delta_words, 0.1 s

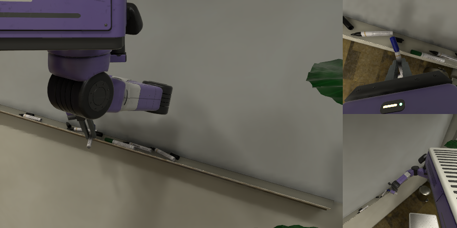R -288 652 1506, 20 95 25, 98 -20 -4, 14. Camera 1548, 2 34 94, 100 -4 0

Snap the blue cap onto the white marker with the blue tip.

R right 33 up 2 near 20 cw 9 tipleft 4 close 14
